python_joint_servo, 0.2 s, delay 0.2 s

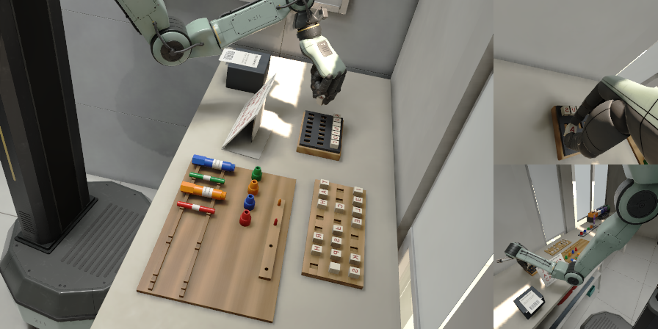R joints -35 25 91 -33 -95 54, 634 265 84, 1 0 -100, 89 -46 1, 6, tips 19 38 149, 21 72 151, 8 54 76, -13 51 67. Torso joints 638. Base. Camera 767 -869 805, -20 72 -67, 93 36 11
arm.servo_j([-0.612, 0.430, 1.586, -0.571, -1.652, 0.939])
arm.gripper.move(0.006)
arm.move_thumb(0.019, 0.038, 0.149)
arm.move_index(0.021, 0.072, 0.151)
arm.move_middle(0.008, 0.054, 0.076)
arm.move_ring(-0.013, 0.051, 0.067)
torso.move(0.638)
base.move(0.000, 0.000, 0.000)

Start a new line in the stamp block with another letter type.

arm.servo_j([-0.317, 0.304, 1.770, -0.218, -1.421, 0.314])
arm.gripper.move(0.000)
arm.move_thumb(0.020, 0.052, 0.145)
arm.move_index(0.023, 0.058, 0.146)
arm.move_ring(-0.013, 0.051, 0.068)
base.move(0.000, 0.000, 0.001)
